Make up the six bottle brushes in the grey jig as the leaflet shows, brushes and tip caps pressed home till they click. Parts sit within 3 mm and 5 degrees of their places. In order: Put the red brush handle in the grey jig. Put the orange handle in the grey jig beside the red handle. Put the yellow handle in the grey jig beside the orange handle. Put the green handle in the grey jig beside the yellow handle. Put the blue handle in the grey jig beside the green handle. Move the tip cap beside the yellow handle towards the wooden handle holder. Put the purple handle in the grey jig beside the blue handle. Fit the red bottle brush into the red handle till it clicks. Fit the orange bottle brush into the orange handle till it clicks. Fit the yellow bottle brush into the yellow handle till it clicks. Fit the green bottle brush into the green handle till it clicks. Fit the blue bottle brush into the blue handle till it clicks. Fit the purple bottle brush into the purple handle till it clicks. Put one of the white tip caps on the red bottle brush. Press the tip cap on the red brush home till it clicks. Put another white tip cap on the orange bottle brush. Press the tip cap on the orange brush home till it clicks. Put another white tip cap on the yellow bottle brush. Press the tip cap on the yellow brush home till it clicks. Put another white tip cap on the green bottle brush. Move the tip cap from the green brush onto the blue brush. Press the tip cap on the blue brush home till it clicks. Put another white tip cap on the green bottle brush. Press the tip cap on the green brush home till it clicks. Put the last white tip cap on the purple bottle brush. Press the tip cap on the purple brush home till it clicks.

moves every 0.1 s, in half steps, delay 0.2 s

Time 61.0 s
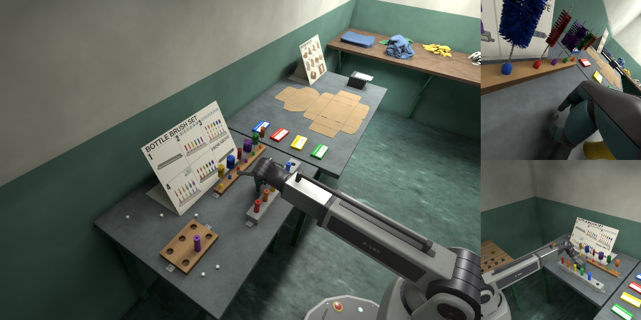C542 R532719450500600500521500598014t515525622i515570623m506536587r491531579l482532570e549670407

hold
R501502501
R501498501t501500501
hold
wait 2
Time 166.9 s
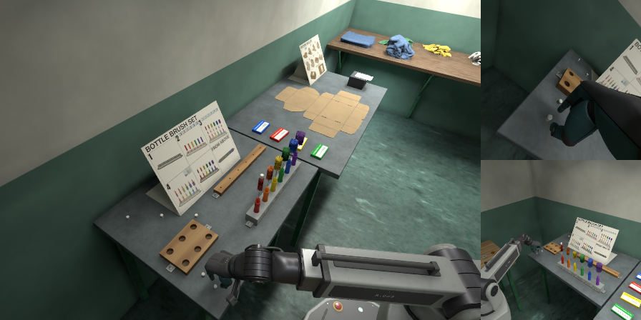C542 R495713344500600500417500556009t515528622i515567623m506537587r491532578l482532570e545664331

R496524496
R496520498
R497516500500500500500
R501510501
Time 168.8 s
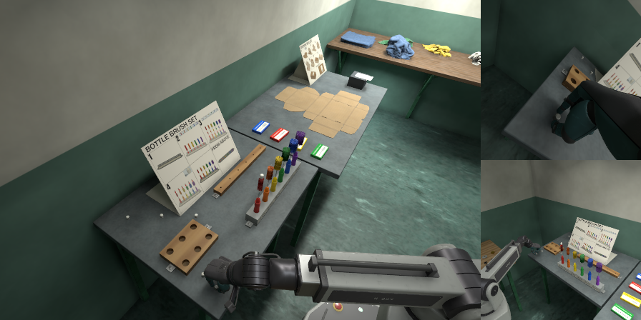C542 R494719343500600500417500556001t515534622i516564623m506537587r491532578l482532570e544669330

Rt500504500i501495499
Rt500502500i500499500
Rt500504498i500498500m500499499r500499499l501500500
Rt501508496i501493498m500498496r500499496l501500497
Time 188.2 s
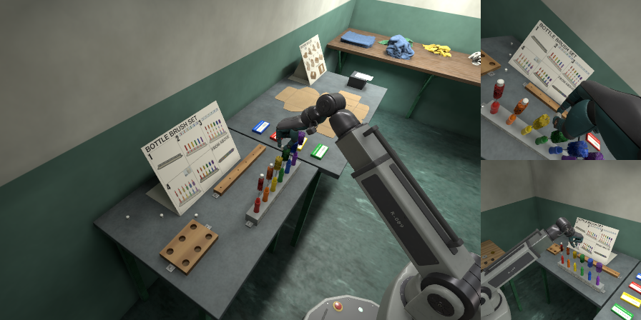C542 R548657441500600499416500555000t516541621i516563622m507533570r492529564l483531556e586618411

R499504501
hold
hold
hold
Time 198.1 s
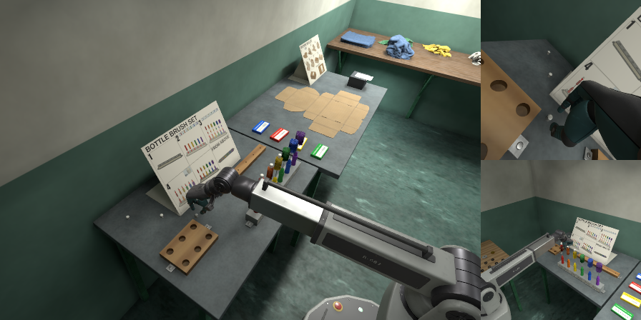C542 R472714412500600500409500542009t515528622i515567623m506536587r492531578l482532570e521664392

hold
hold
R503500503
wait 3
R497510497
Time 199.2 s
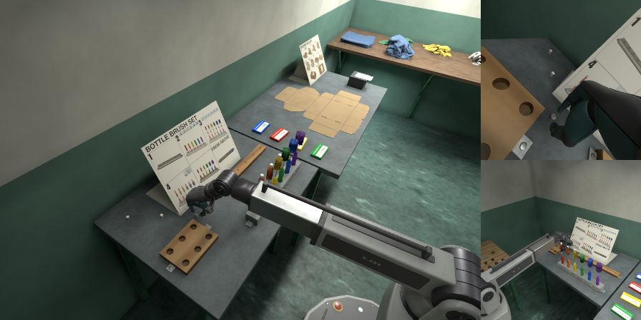C542 R471717411500600500409500542009t515528622i515567623m506536587r492531578l482532570e520667391

R501508501
R501504501
hold
R500500503
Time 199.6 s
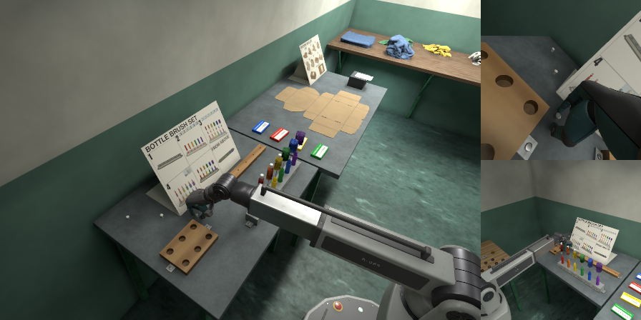C542 R471719410500600500409500542009t515528622i515567623m506536587r492531578l482532570e520669391

hold
Rt500502500i500501500
Rt500505500i500498500
hold
Rt500504500
Rt499504500i500497499
Ri501495499
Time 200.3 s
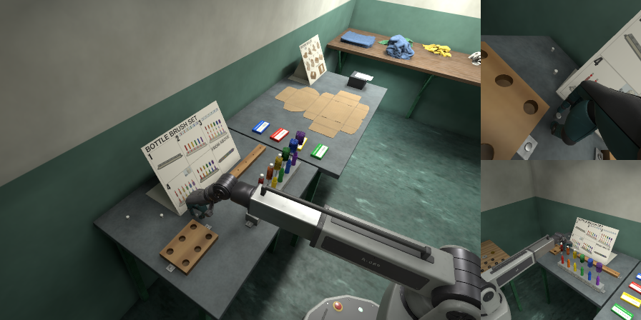C542 R471719410500600500409500542004t515532622i515566623m506536587r492531578l482532570e520669391

Rt499503501i500498500
Rt500503500i499502500
Rt500504500i499502500
Rt500505500i500499500
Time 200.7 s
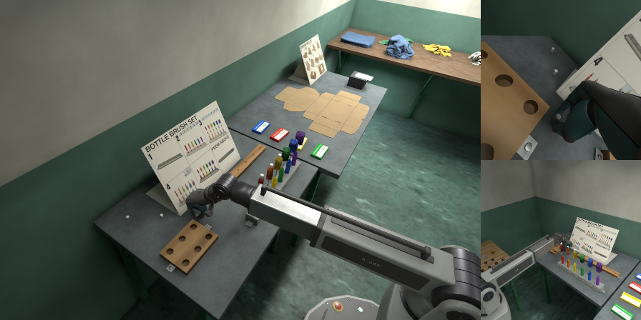C542 R471719410500600500409500542000t515536622i516562622m506536587r492531578l482532570e520669391

Rt500504500
Rt500505500i500501500
Rt501503498
Rt501508496i501496499m500499497r500499497l501500498
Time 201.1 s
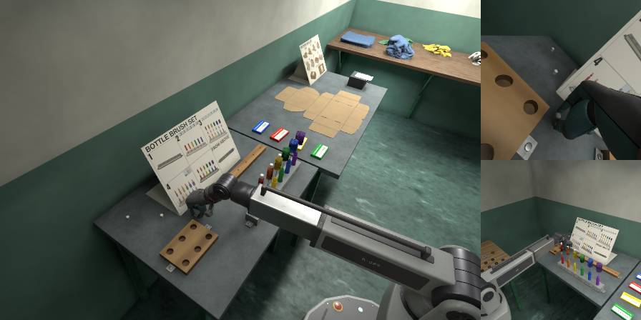C542 R471719410500600500409500542000t515538623i516563622m506536587r492531578l482532570e520669391

R499498501t501510495i501493498m500498496r500499496l502499496
R501478501t501508497m500498496
R506456503m501498496r500499496l502499496
R519436512500502500500t500505498i501495499m501498496r500499496l501499496
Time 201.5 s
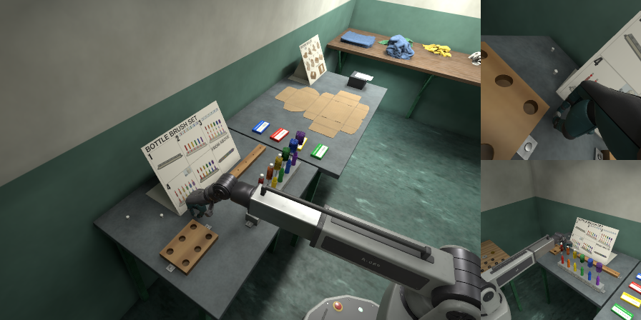C542 R471719410500600500409500542000t516541621i516564622m506536585r492530576l483531568e520668391

R535420522t499502499i500499500m500498496r500499496l501499496
R551422531500504500500m500498496r500499496l500500498
R565428540t499503499i500498500m500498496r500499496l500501499
R574436543499504499500t500505499i500496500m500499496l500501499
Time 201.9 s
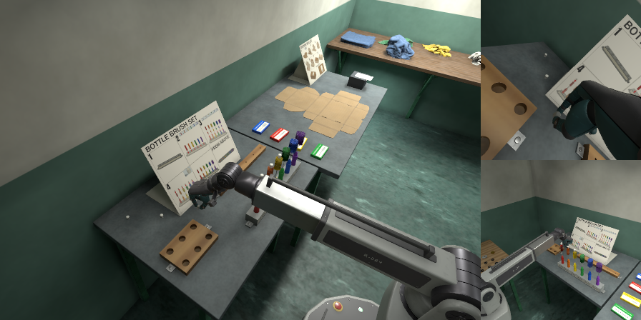C542 R477703413500600501410500543000t516540621i516564622m506535583r492529572l484530563e527654393

R576440546499504499500t500506498i501495499m500499496r500500497l500501498
R576444546500504500500t500507498i501494499m500499496r500500497l501500498
R581444548500504500500t500507497i501493498m501499496r500500496l501500498
R581444548499504499500i501494499m501499496r500500496l501500498
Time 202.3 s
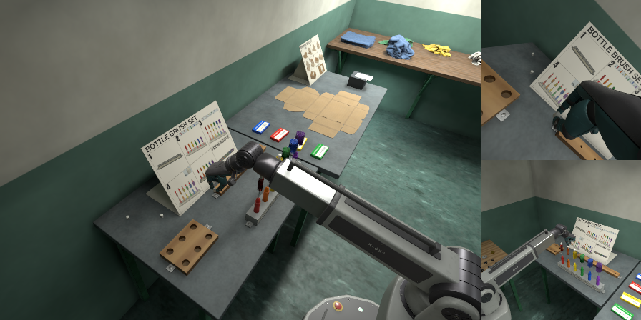C542 R493689423500600500411500546000t515541621i516563622m506534579r492529569l483531560e542643400

R579446546499504499500m500499496
R579446546500504500500i501494499m500499496r499500497l500500499
R579446546501504499500m500499496r499500497
R579448546500506497500t501506498i501493498m500499496
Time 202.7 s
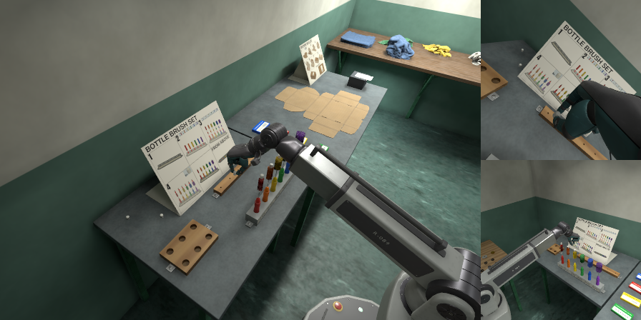C542 R511676433499600500413499549000t515541621i516564622m507533576r492529566l483531558e558632408

R579446546
R581448545499504499500
R583452545499504499500
R585456544501504499500
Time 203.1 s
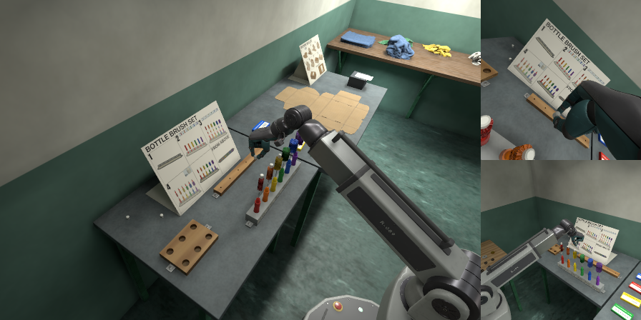C542 R530664443499600500415499552000t515541621i516563622m507533572r492528564l483531557e573622415

R586462542501504499500
R579480538
R568498532499502499500
R543518520t501505498i500495499m500500499
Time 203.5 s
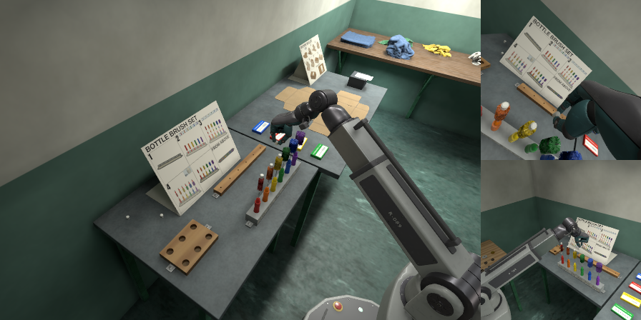C542 R549655452499600501416499554000t515541621i516563622m507532571r492528564l483531557e588616421

R517526509t501504499i500496500
R504518504t501503499i500497500m500500501r500501499l501500502
Rt500501500i500499500m500500503r500501501l501500503
Rm500501505r500501503l501500505
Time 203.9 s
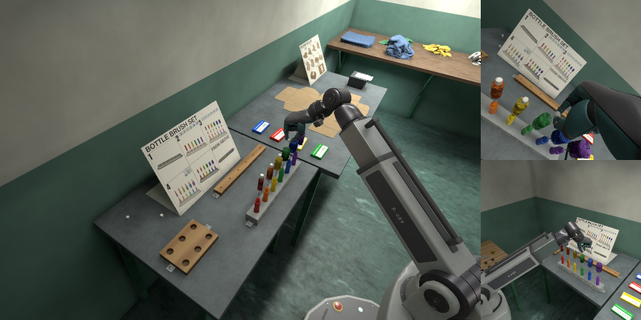C542 R557659455500600500416500555000t515541621i516564622m507532571r492528564l483531557e594619423

Rt500504499i500496499m500501505r500501503l501500505
Rm500501504r500500502
Rr499500501l500500503
Rm500500502
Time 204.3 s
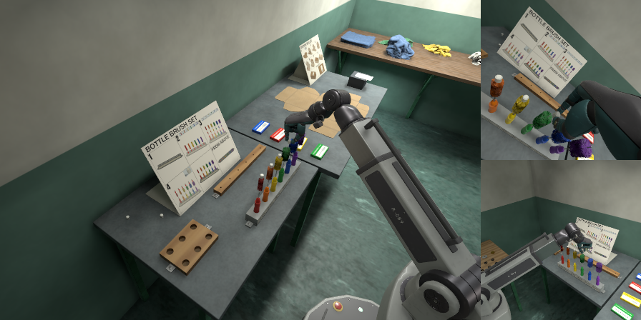C542 R557659455500600500416500555000t515540622i516563622m507533575r492530569l483531561e593619423

R497500500m500500502
hold
hold
hold
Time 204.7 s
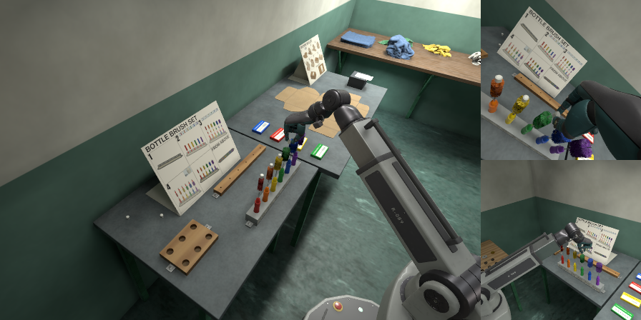C542 R557659455500600500416500555000t515540622i516563622m507533576r491529570l482531562e593619423

R497510494
R496516490
R496514496
R497510503
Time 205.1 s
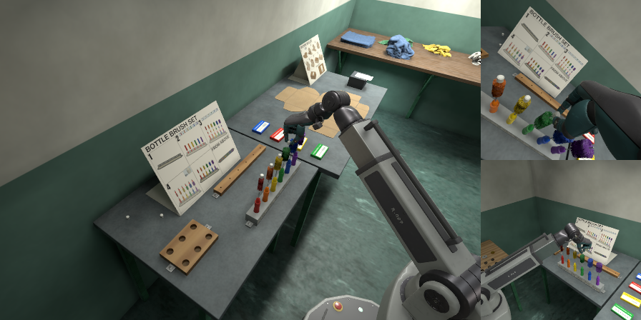C542 R557660454500600500416500555000t515540622i516563622m507534577r491529570l482531562e593621422

R497508506
R497506506
hold
hold
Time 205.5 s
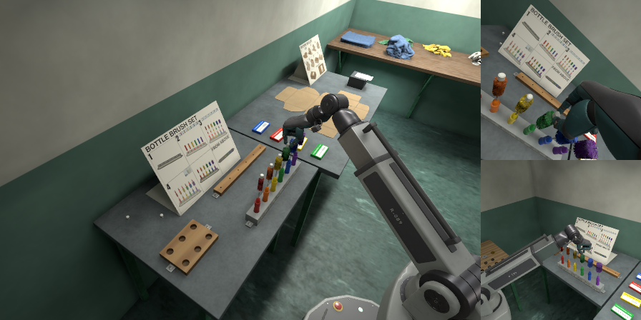C542 R556662454500600500416500555000t515540622i516563622m507534577r491529570l482531562e593622422

hold
R500502500
hold
R500502500
R500504500
R499506501
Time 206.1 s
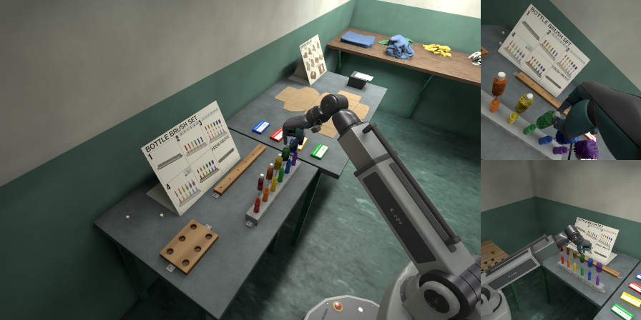C542 R556663454500600500416500555000t515540622i516563622m507534577r491529570l482531562e593623422

R499506501
hold
R499502501
hold
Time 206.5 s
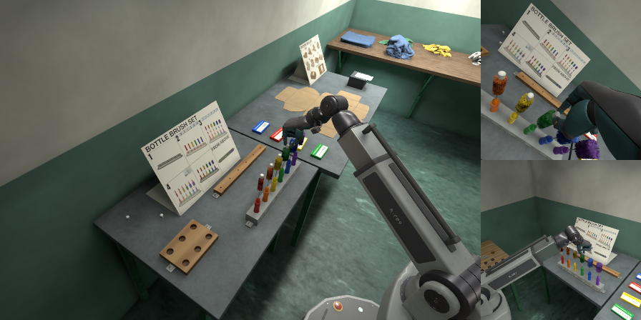C542 R556664454500600500416500555000t515540622i516563622m507534577r491529570l482531562e593623422

hold
Rt500503499i500498500
Rt500501500i500499500m500500501r500500499
Rt500499500i500500499m500500501r500500501l500500501
Ri500501500m500500501r499500500l500500499
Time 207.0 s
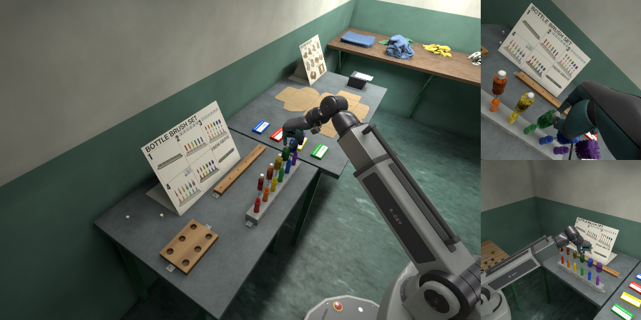C542 R556664454500600500416500555000t515540622i515564622m507534577r491529570l482531562e593624422

Rt500499500m501500500r500500499l500500499
Ri500502500m500500499r500500499l501500500
Rt500497500i500503500l500500501
Rt500492500i500506500m499501503r500501503l500501502
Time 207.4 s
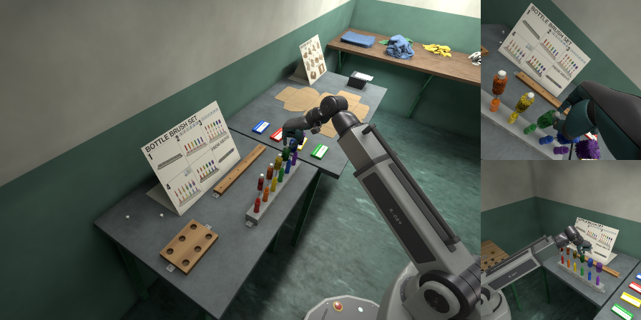C542 R556664454500600500416500555000t515539622i516565622m507534577r491529570l482531562e593624422

Rt500488500i500506501l500501504
Rr500502504l500501504
R499496501m500501503r500501503l500501504
R499484501m500501503r500501503
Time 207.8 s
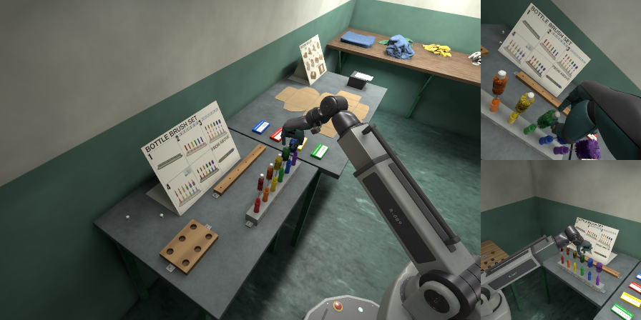C542 R556664454500600500416500555009t515529622i516571623m506534579r491530573l482531565e593624422

R499474501i500498500m500501503l500501502
R496476504m500501503r500500502l500501502
R493486507i500497500m500501503r500500502l500500504
R494494505m500501504
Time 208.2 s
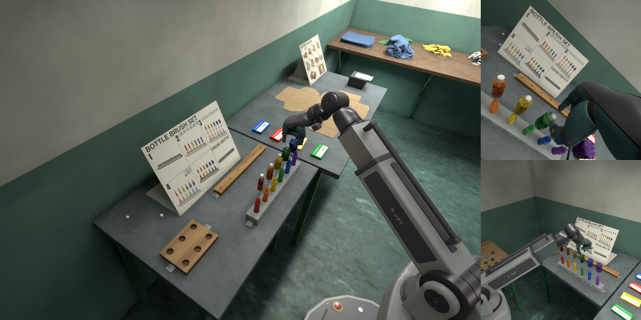C542 R556659454500600500417500555012t515527622i516570623m506536583r491531577l482532568e593620422

Rl500500501
Rl501500501
hold
Rt500506500i501499500
Rt500505500i502495499
Rt500505500i502495500
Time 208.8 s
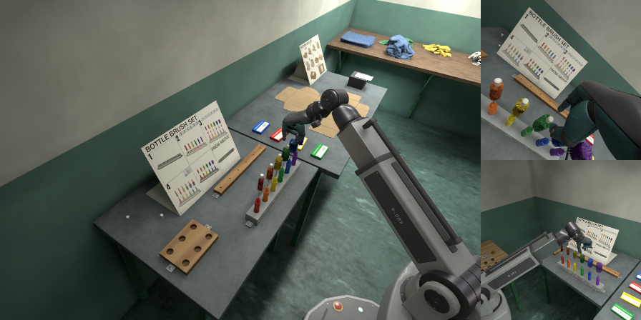C542 R556658455500600500416500555011t515527622i516569623m506536586r491531579l482532571e592619423

Rt500506500
Rt500506500i501498500
Rt501506499i501496499
Rt501507499i501495499
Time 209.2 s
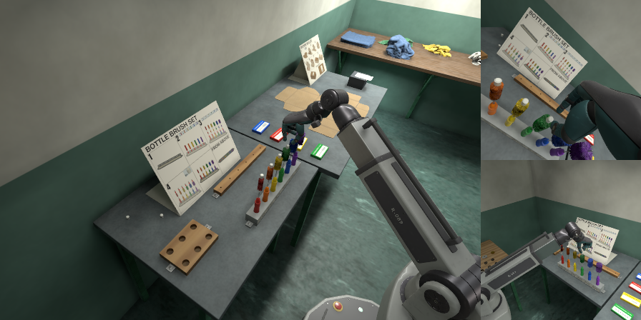C542 R556658455500600500416500555002t515534622i518564623m506536586r491531579l482532571e592619423

Rt501506499i501496499
hold
Rt501502500i501498500
Rt500501500i501498500
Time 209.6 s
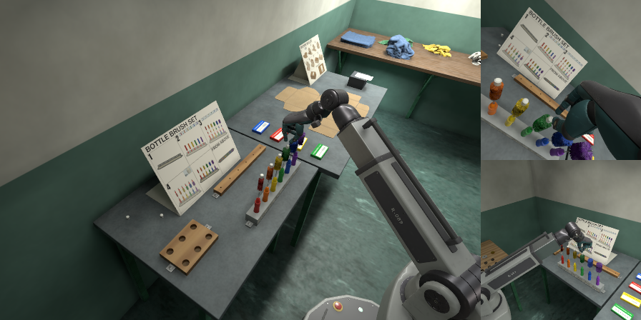C542 R556658455500600500416500555000t516541621i519559622m506537587r491531579l482532571e592619423

Rt500501500
Ri501496499
hold
R500502500
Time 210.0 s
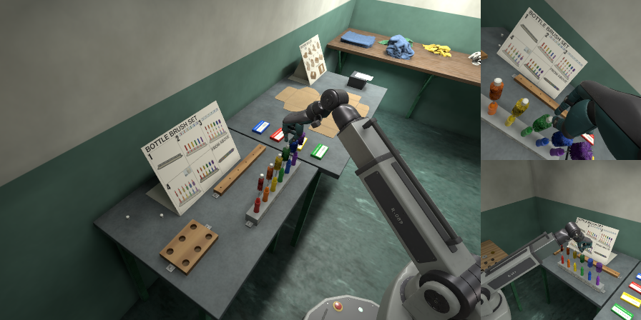C542 R556658455500600500416500555000t517541622i520556621m506537587r491531579l482532571e592619423

R503506500
R501524501
R499538501
R499530501
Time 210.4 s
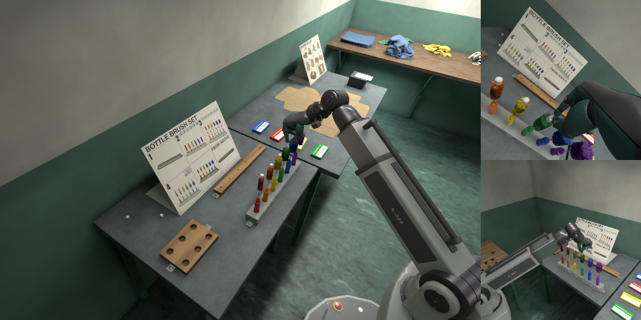C542 R556661455500600500416500555000t517540622i521554621m506537587r491531579l482532571e592621423

R500516500t500502499
Rt500505498
Rt500507497
Rt500508497
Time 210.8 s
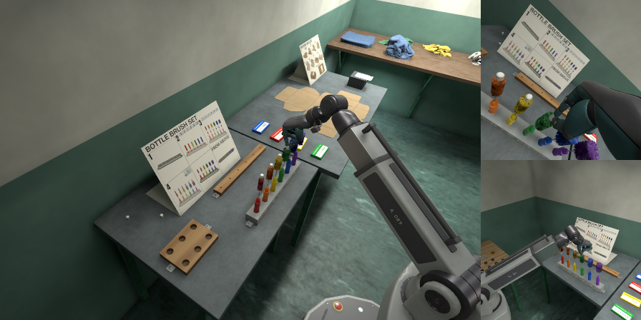C542 R556663455499600500417499555000t516540621i521553620m506537587r491531579l482532571e593623423

hold
R500512503t500505499
R500502503t500502500
R500490503t500499500
R499484501
R500482500t500497500i500502501
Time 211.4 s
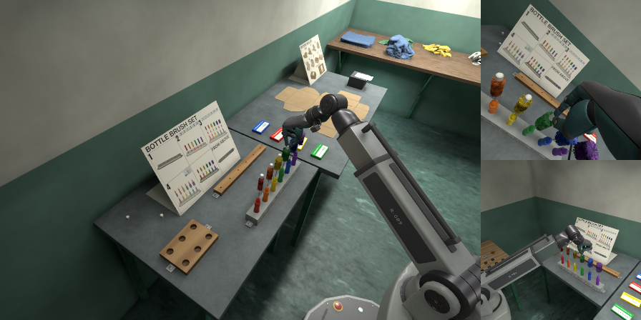C542 R556662455500600500416500555000t516540622i521554621m506537587r491531579l482532571e592622423

R499486501t499494500i498507501
R497490503t499490500i496510502
Rt499491500i496511501
Ri497507501
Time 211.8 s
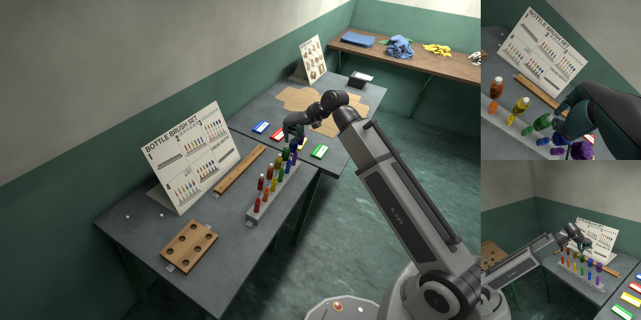C542 R556659455500600500417500555000t515535622i519560622m506537587r491531579l482532571e592619423

Ri498504500
hold
Rt500503501i501497500
Ri502495499
Rt500504501
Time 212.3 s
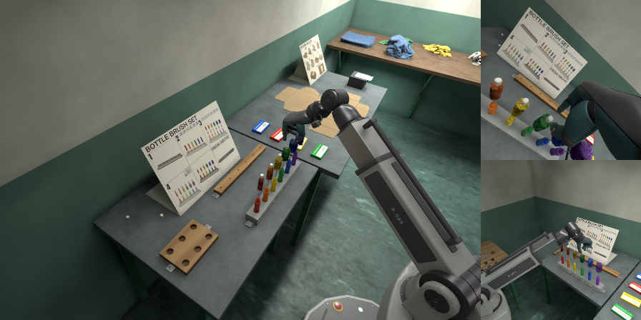C542 R556658455500600500416500555008t515529622i516566623m506537587r491531579l482532571e592619423

Rt501506500i502496500
Rt501507499
Rt501507499i501498500
Rt501507499i501497500
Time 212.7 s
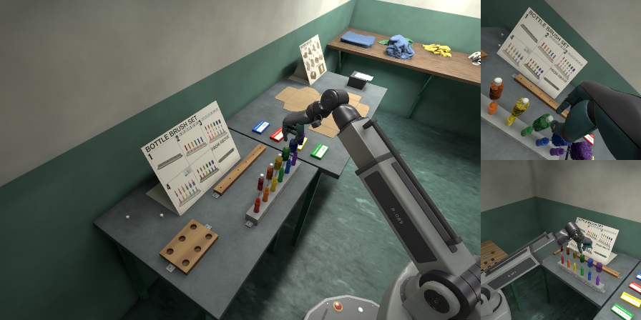C542 R556658455500600500416500555000t516535622i519561622m506537587r491531579l482532571e592619423

Ri501495499
Ri501495499
Rt500501500i501496499
hold
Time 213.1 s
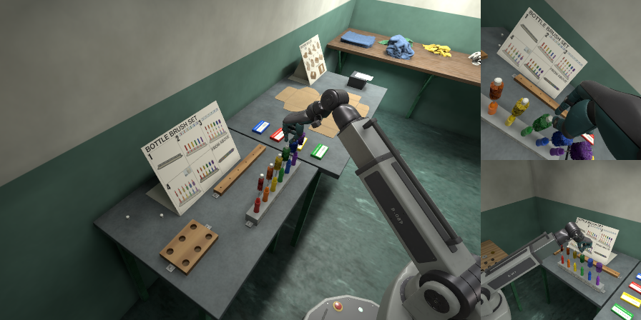C542 R556658455500600500416500555000t517541622i520556621m506537587r491531579l482532571e592619423

hold
R500500500i501499500
R499504499
R499524499
R499540501
R499530501
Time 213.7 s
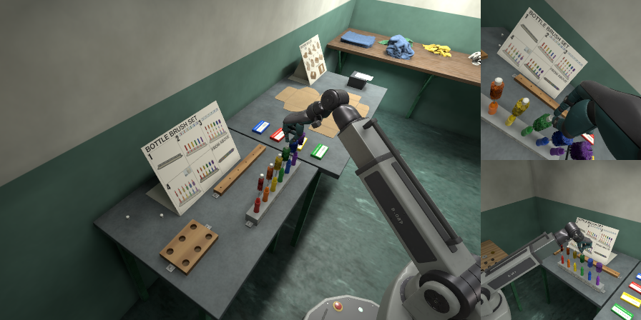C542 R556659455500600500416500555000t517540622i521554621m506537587r491531579l482532571e592621423

R500514500t500503499i500502501
Rt500505498i500501501
Rt500507497
Rt500508497
